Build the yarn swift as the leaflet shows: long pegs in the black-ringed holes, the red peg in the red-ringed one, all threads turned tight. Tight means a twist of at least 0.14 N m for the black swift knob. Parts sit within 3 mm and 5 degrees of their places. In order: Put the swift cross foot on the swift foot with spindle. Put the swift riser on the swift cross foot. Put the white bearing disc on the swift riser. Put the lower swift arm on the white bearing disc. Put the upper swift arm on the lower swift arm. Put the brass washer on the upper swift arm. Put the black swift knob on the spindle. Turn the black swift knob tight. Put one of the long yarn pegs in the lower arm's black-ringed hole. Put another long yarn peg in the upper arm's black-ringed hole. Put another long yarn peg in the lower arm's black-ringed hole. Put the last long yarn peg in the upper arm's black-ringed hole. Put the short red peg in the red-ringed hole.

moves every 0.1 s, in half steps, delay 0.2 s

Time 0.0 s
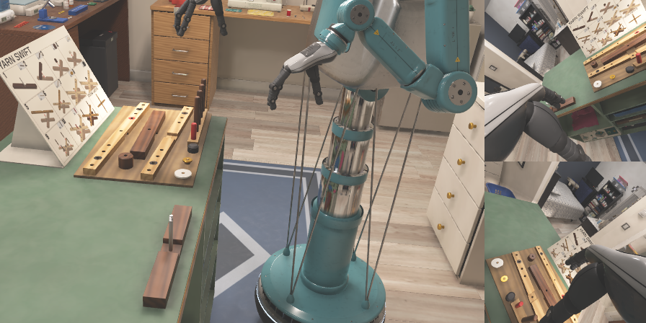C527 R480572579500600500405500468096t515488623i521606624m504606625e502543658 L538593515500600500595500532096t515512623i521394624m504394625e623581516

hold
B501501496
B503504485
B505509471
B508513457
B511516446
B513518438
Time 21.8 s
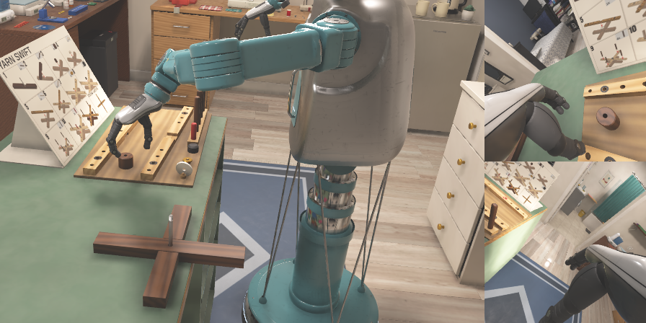C527 R520602697500600500402500520096t515488623i521606624m504606625e611528700 L440635530500600500584500554064t515493624i524414626m507414625e491564480

L477510538500512500500
L490504518500506500500
hold
L500500500
hold
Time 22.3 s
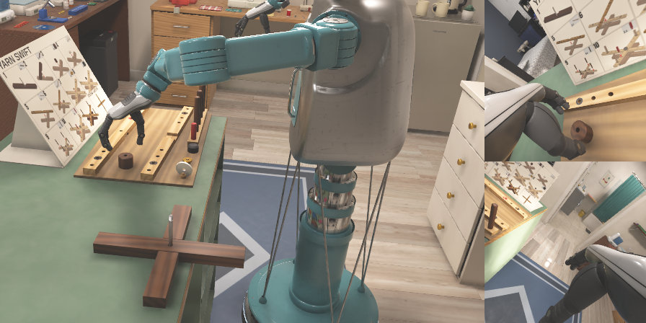C527 R520602697500600500402500520096t515488623i521606624m504606625e611528700 L435637539500600500590500544064t515493624i524414626m507414625e487566487

hold
L501512497t500495500i500503500m500505500
L503526497
L503538497t500495500i500503500m500505500
L504542499t500496500i500504500m500505500
L504536499t500496500m500505500
L502526499t500496500i500504500m500505500
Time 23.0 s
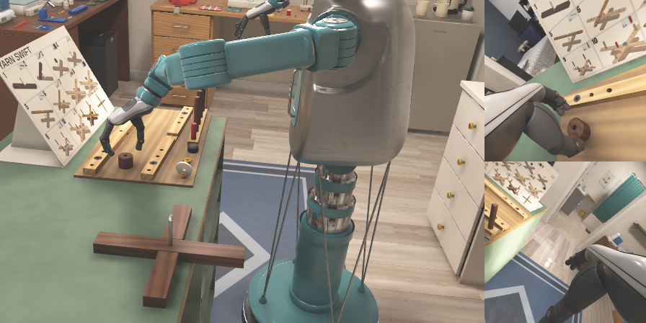C527 R520602697500600500402500520096t515488623i521606624m504606625e611528700 L436643539500600500590500545056t515488625i524417626m506419625e487569488

L499514498t500496500i500505500m500505500
Lt500496500i500506500m500505500
Lt500496500i500506500m500505500
Lt500496500i500507500m500505500
Lt500496500i500507500m500505500
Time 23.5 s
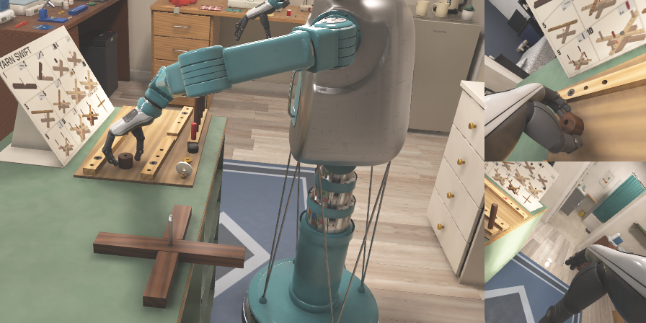C527 R520602697500600500402500520096t515488623i521606624m504606625e611528700 L436648539500600500590500545042t515482625i524424626m506427625e487571488

Lt500496500i500507500m500505500
Lt500495500i500507500m500505500
Lt500497499i500503499m500502499
Lt500489498i499505498m500504498
L500490500t501482496i498508497m500507497e499488498
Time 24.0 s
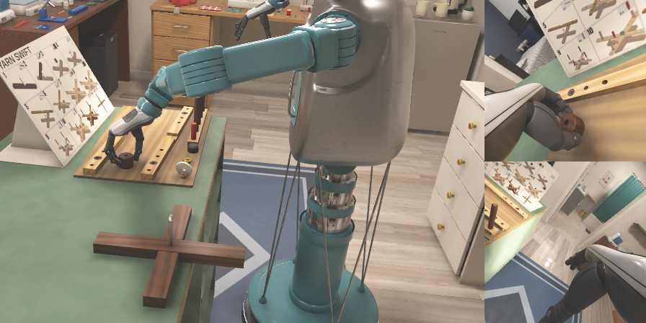C527 R520602697500600500402500520096t515488623i521606624m504606625e611528700 L436648539500600500590500545032t515480625i524432626m506433626e487571488

L502472499t502480495i498509497m500508497e500480494
L506456487t502480495i499510497m499509497e507474478
L515448465e522474454
L524446441i499511497e535470437
L532450423e550470423
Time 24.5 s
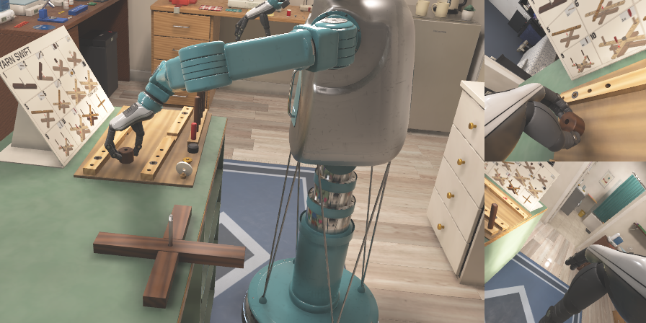C527 R520602697500600500402500520096t515488623i521606624m504606625e611528700 L437641537500600500590500544029t515477624i524432625m506434625e489566484

L538456415500500500500e562476417
L537456413e570482421
L539458410e579486424
L539462410e587488427
L540468408
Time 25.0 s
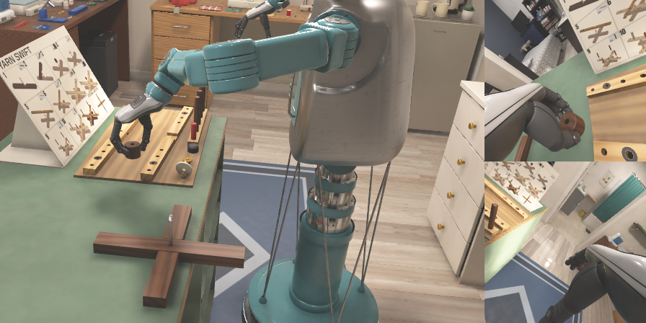C527 R520602697500600500402500520096t515488623i521606624m504606625e611528700 L446628516499600500590500544029t515477624i524432625m506434625e506561463

L540474408
L541478405
L541482405500500500500
L540484403
L540488403
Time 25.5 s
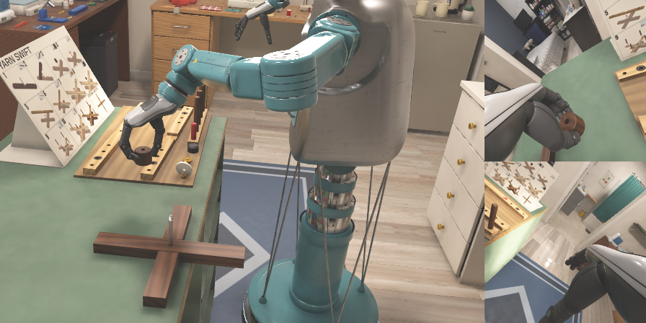C527 R520602697500600500402500520096t515488623i521606624m504606625e611528700 L457621491500600500590500544029t515477624i524432625m506434625e533562449

L540490403
L542494403e597514494
L542496407e587516501
L537498413e576514505
L531498430
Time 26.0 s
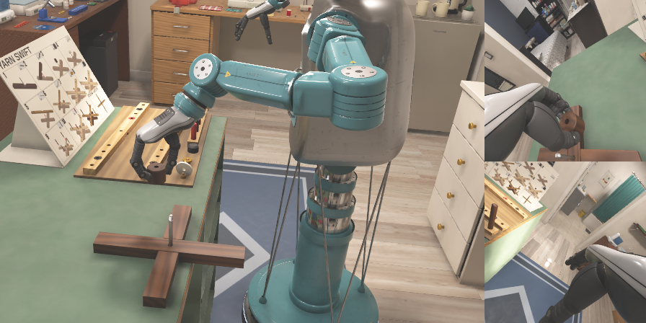C527 R520602697500600500402500520096t515488623i521606624m504606625e611528700 L468618466499600501590500544029t515477624i524432625m506434625e560565446

L521500450
L511500471
L504500488
hold
L500500500
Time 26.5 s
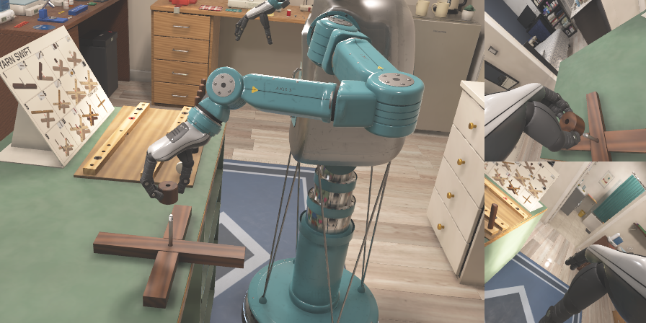C527 R520602697500600500402500520096t515488623i521606624m504606625e611528700 L474618452500600501590500544029t515477624i524432625m506434625e568566447

hold
L500502500
L504512501501500502500
L509524501
L509528501503500501500
L504526501
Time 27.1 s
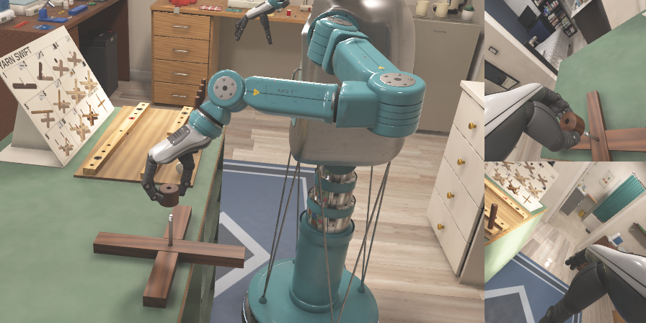C527 R520602697500600500402500520096t515488623i521606624m504606625e611528700 L475621452499600501590501544029t515477624i524432625m506434625e569566447

L502524499
L500520500
L500518500
L500516500
hold
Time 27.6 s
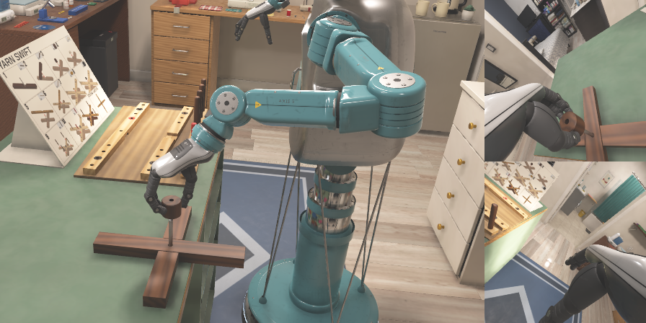C527 R520602697500600500402500520096t515488623i521606624m504606625e611528700 L476627452499600502590501544029t515477624i524432625m506434625e570566447

L500502500
hold
hold
L500516500
L500532500e496510499
L500544500
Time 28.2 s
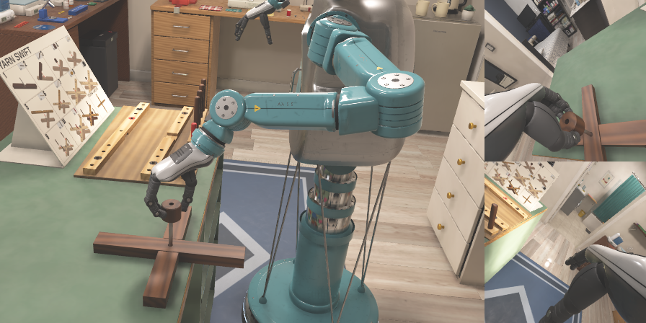C527 R520602697500600500402500520096t515488623i521606624m504606625e611528700 L476629452499600502590501544029t515477624i524432625m506434625e569566447

L500548500i498512497m501507498
L500548500
L500544500
L500534500
L501524502
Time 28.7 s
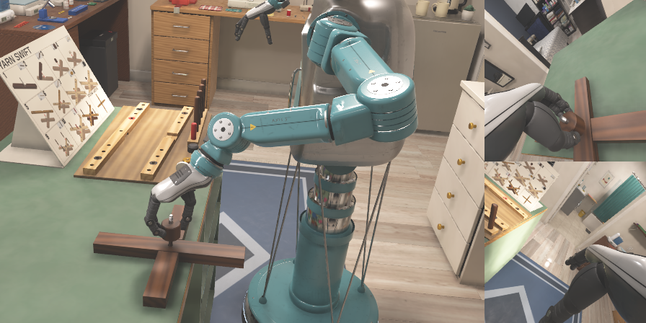C527 R520602697500600500402500520096t515488623i521606624m504606625e611528700 L476641452499600502590500544029t515477624i524433625m507434625e566568447

L500512500
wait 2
Lt501490498i499506499m500504499
L501500502t500499500i500501500m500501500
L501498502t500501500i500499500m500499500
L500494500t500501500i500498500m500498500
L500478500t500502500i500498500m500498500
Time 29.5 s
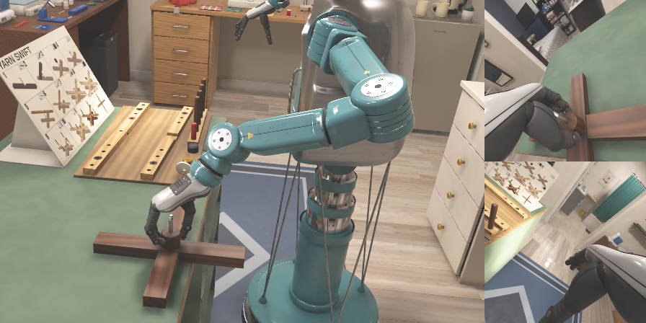C527 R520602697500600500402500520096t515488623i521606624m504606625e611528700 L476644452498600501590501544031t515479624i525432626m507433625e565568447

L499460504500502500500t500502500i500497500m500497500
L501450527500510500500t500508500i500491500m500490500e516498503
L499450553500520500500t500512500i499486500m500485500e511498502
L499468581500532500500t500516500i499484500m500482500e496494499
L497490601500540500500t500510500e480492496
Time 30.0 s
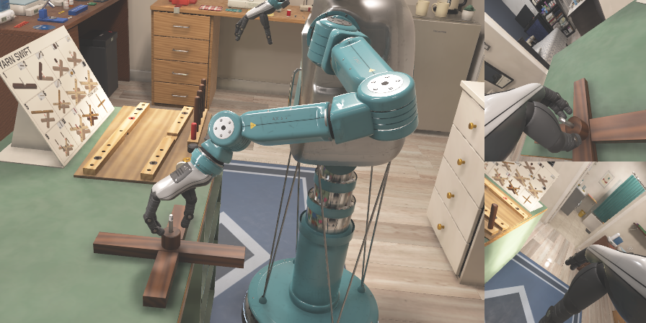C527 R520602697500600500402500520096t515488623i521606624m504606625e611528700 L476635456498600502592501540044t515484624i525425626m507426626e568567447

L498502609500540500500m499494500e469498496
L498504609500538500500e458498496
L498506609500536500500e447496493
L500508608499534498500e436494499
L500512608499538498500e428494500
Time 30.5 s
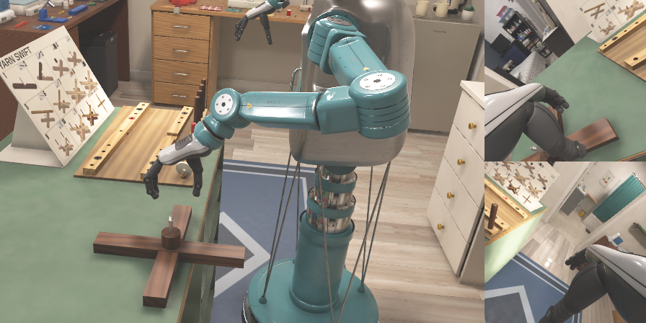C527 R520602697500600500402500520096t515488623i521606624m504606625e611528700 L475633482499600501600501507070t515496624i524411626m506411626e559566446

L498514609500544500500
L498516609500548500500
L499514606500548500500
L499514600500544500500
L500516591502538499500
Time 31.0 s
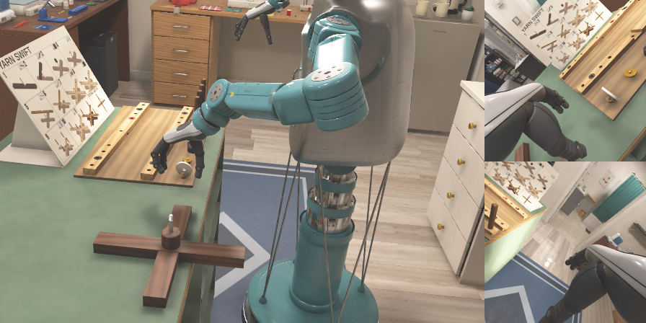C527 R520602697500600500402500520096t515488623i521606624m504606625e611528700 L474637511500600500595500469070t515496624i524411626m506411626e536564448

L498512568502528499500
L499508545500518500500
L499502522
L500500506
L500500500
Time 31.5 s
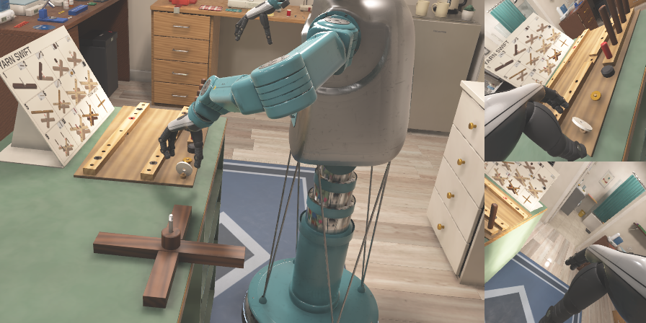C527 R520602697500600500402500520096t515488623i521606624m504606625e611528700 L474640530500600500583500445070t515496624i524411626m506411626e521564454

hold
hold
L500498500500494500500
L501494502500486500500
L503490503500478500500
L503488503500470500500
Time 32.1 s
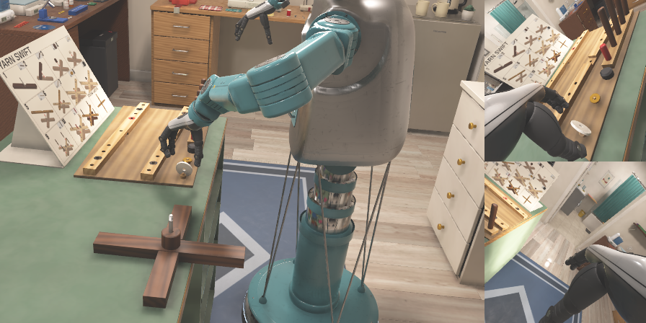C527 R520602697500600500402500520096t515488623i521606624m504606625e611528700 L474639530500600500586500449070t515496624i524411626m506411626e521564454

L501488504500468500500
L501488502500470500500
L501490502500476500500
L503494501500484500500
L503498501500492500500
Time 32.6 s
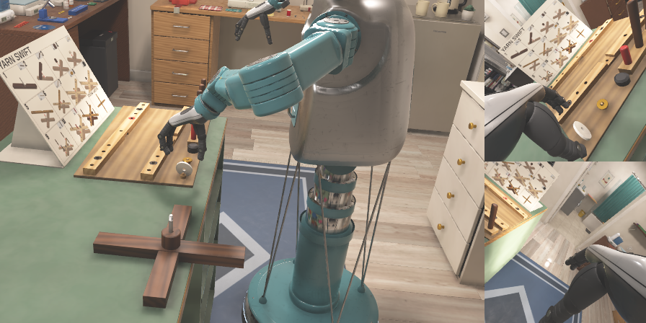C527 R520602697500600500402500520096t515488623i521606624m504606625e611528700 L475636531500600501596500473070t515496624i524411626m506411626e517564456

hold
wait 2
Lt500501500i499497500m500505499
Lt500506500i496492500m499523490
Lt501512500i494487499m499538472
Lt501514499i494487498m500537459
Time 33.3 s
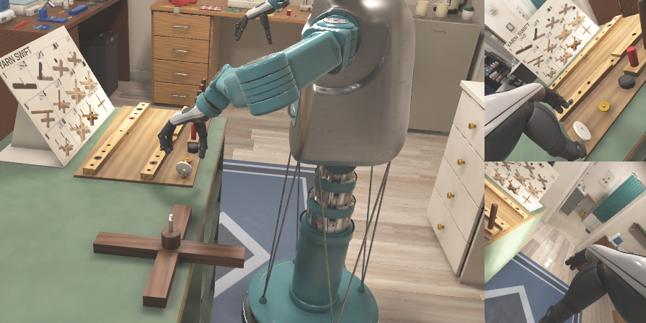C527 R520602697500600500402500520096t515488623i521606624m504606625e611528700 L475636531500600501597500476070t515497624i523409626m506414625e516565456

Li495492498m501522461
Li498497499m501508477
Li499499499m501501491
Lm500500497
Lt499493501i499502500
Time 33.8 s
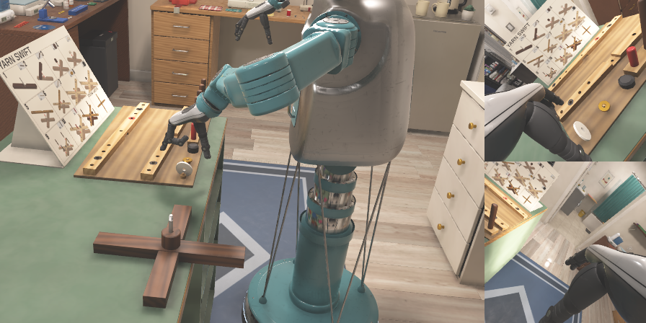C527 R520602697500600500402500520096t515488623i521606624m504606625e611528700 L475636531500600501597500476071t516511623i516395624m506456577e516565456

L500508500t499487501i499507502
L499516498t500486500i500513502
L499520498t500488495i500516496
L500520500497498499500t500489488i500512493
L500520500t500495494i500508491
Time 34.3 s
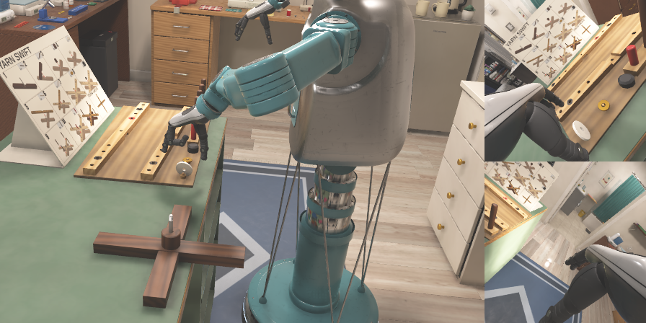C527 R520602697500600500402500520096t515488623i521606624m504606625e611528700 L475638530500600501597500476052t515498624i515405625m506456575e515565457

L500520500t500498495i500504492
L499518498t500498498i500502498
L499520498t500494496i500503501m500500498
L500522500t500498496i500501497m500500499
L500522500t500497500i500504498
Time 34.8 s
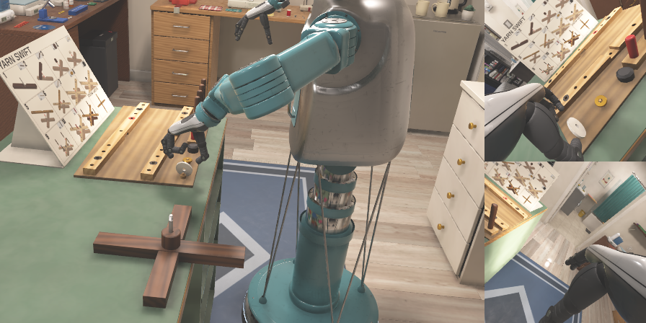C527 R520602697500600500402500520096t515488623i521606624m504606625e611528700 L475643530500600499597499477037t515489615i515417615m506456575e514567458

L500520500t500494501i501508498m500500497e492504507
L500516500t500501500i500499500m500500501e492500507
L498510501t500499499i500501499m500501500
L500504500t500496498i500503498m500500498
Lt500503498i500497498m500500501
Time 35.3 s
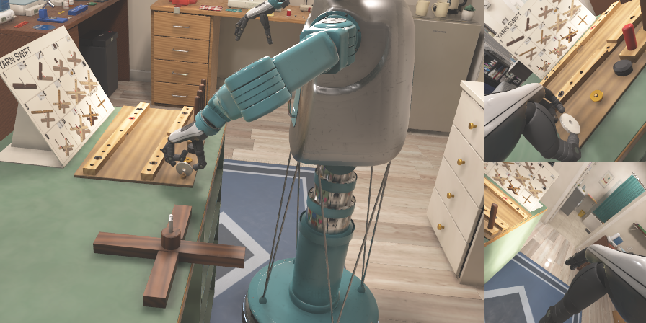C527 R520602697500600500402500520096t515488623i521606624m504606625e611528700 L475648530500600499597500477030t515484613i516422614m506456573e512568460

Lt500504499
hold
L500502500
L500508500500498500500
L498512501502496499500
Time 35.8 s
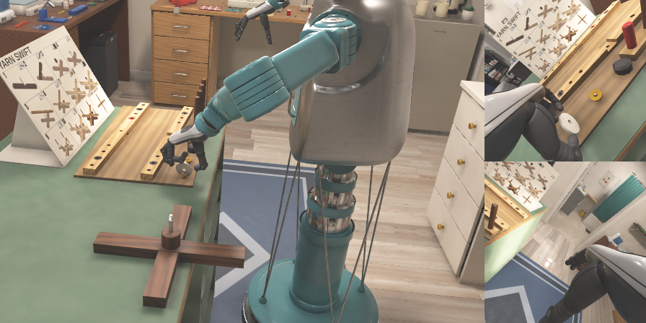C527 R520602697500600500402500520096t515488623i521606624m504606625e611528700 L475648530500600499597500477035t515487611i516419611m506457574e512568460

L498512501503496501500
L500508500
L500504500
hold
hold
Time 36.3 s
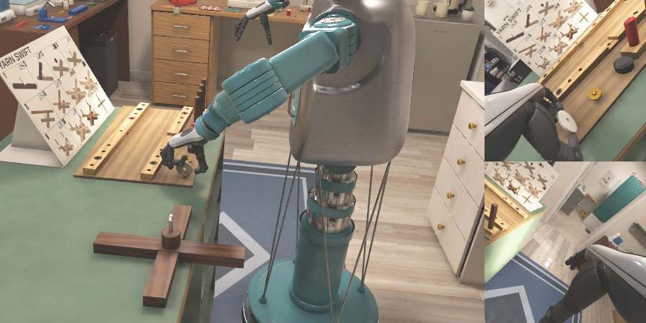C527 R520602697500600500402500520096t515488623i521606624m504606625e611528700 L475651530500600501598500479035t515487611i516418611m506457574e511570460

hold
hold
Lt501495495i501505496
hold
Li500505497
Lt500496499i500504499
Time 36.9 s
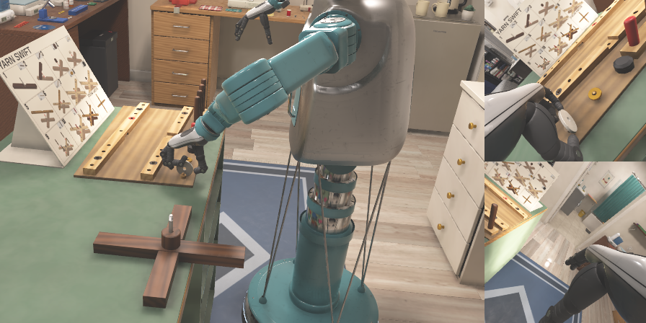C527 R520602697500600500402500520096t515488623i521606624m504606625e611528700 L475651530500600501598500479029t516484607i516422608m506457574e511570460

Lt500495500i500505500
Li500505500
Lt500501500i500501500
Lt500499499i500502499m500500498
Lt500497499i500503499m500500497
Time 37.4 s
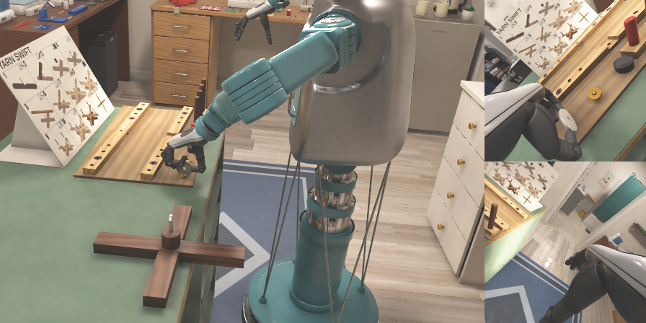C527 R520602697500600500402500520096t515488623i521606624m504606625e611528700 L475651530500600501598500479023t516480607i516427608m506457574e511570460

Lm500500497
Lt500500501i500501500m500500502
Lt501496501i500504501
hold
Lt501496500i501505501
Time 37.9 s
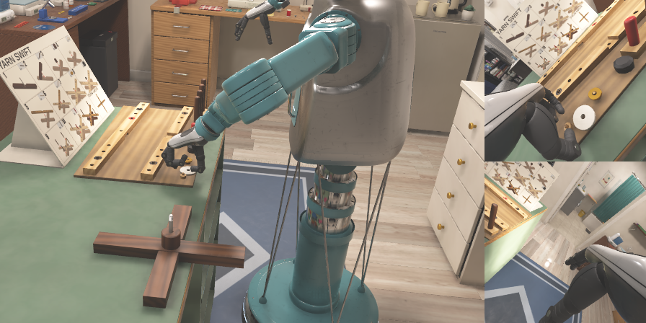C527 R520602697500600500402500520096t515488623i521606624m504606625e611528700 L474651530500600501598500479019t516478607i517430607m506457574e511570460

Lt501497500i501505500
Li501506500
Lt500498500i500506500
Lt500497500i500505500
Lt500496500i500506500
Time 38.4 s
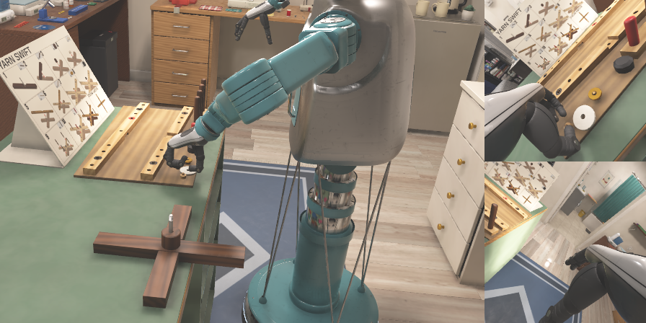C527 R520602697500600500402500520096t515488623i521606624m504606625e611528700 L475651530500600501598500479010t518472607i518438608m506457574e511570460

Lt500496500i501506500
Lt500496499i501506499
Lt500496499i501506499
Lt500496500
Lt500497500
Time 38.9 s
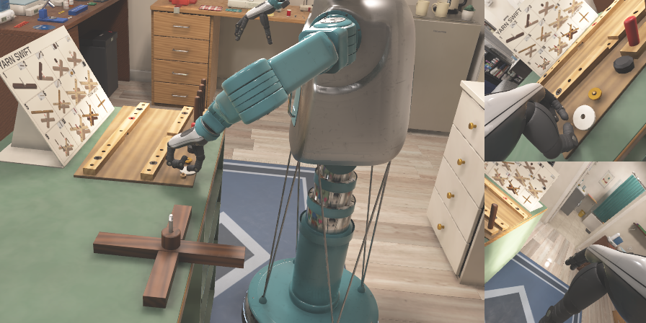C527 R520602697500600500402500520096t515488623i521606624m504606625e611528700 L475651530500600501598500479000t517466606i519447608m506457574e511570460

Li499496500
L501498502500504500500t500505500i498488500
L501496504500510500500t500511501i498483500
L502494506500520500500t499515500i498482500
L503492508500528500500t498516501i498484500
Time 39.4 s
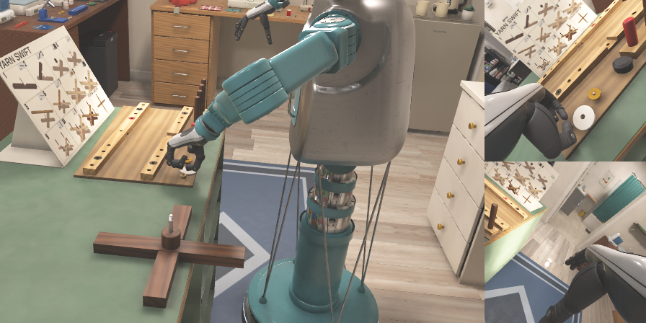C527 R520602697500600500402500520096t515488623i521606624m504606625e611528700 L475650531500600501597500476006t517468607i518438608m506457575e511569460

L504492511500532500500
L504492511500534500500t499506500
L505492513500534500500t499502500
L505492515500536500500t500501500i500499500
L505494513500534500500
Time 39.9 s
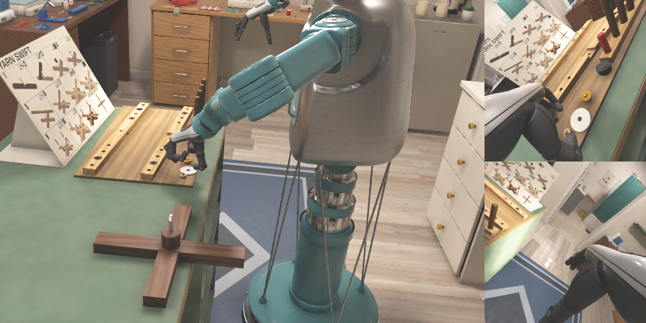C527 R520602697500600500402500520096t515488623i521606624m504606625e611528700 L476648534500600500586500450030t515484607i516422608m506457575e514567458

L505496513500530500500
L504498511500524500500
L503498509500516500500
L501500504500508500500
L501500502500504500500
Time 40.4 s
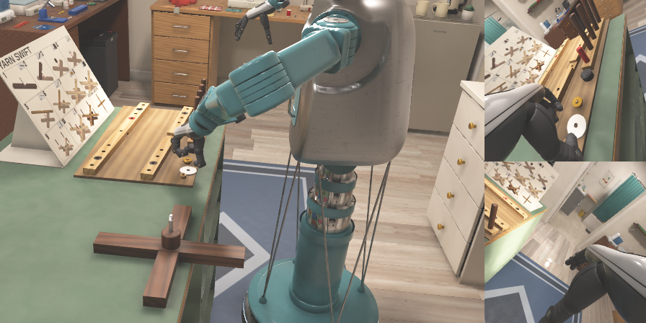C527 R520602697500600500402500520096t515488623i521606624m504606625e611528700 L477647537500600500571500430030t515484607i516422608m506457575e513565458

L500500500
hold
hold
L500514500
L500528500499500498500
L500530500
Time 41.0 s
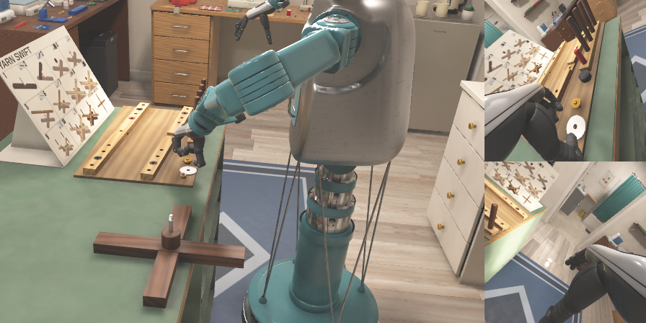C527 R520602697500600500402500520096t515488623i521606624m504606625e611528700 L477647537499600500570500429030t515484607i516422608m506457575e513565458

L500522500
L500516500
L502514499
L500514500
L500512500
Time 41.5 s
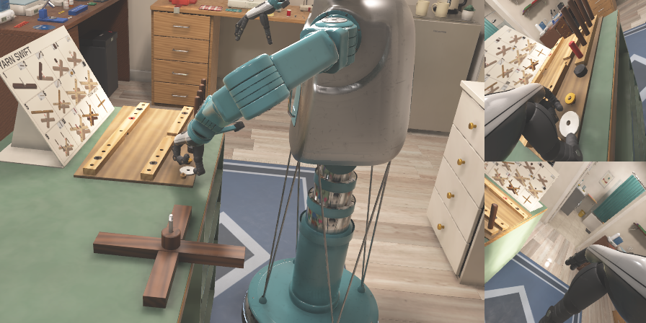C527 R520602697500600500402500520096t515488623i521606624m504606625e611528700 L477654537501600500570499429030t515484607i516422608m506457575e511568460

L500508500
hold
hold
Lt501498499i500503500
Lt501496499i500505500
hold
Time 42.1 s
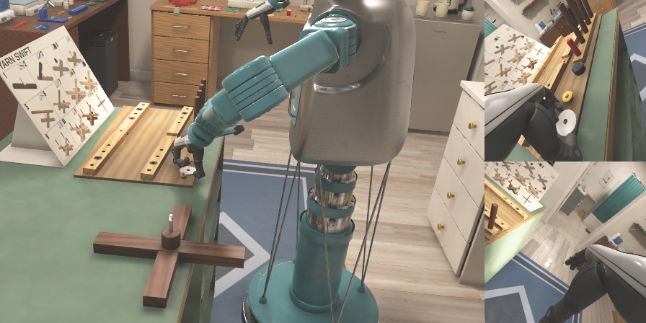C527 R520602697500600500402500520096t515488623i521606624m504606625e611528700 L477655537500600500570500429030t515484607i516422607m506457575e511569460

Lt501495500i501505501
Li501504501
Lt500501500i500500501
Lt500499499i500502499m500500498
Lt500498499i500503499m500500497
Lt500497499m500500497
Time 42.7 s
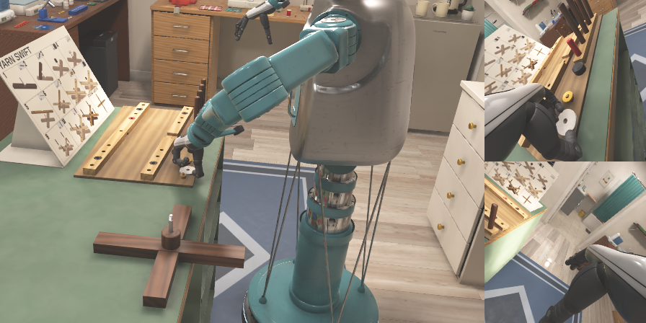C527 R520602697500600500402500520096t515488623i521606624m504606625e611528700 L477655537500600500570500429025t517481607i517426607m506457575e511569460

Lm500500497
Lm500500497
Lm500500497
Lm500500497
hold
L502500499t500498500m500500497
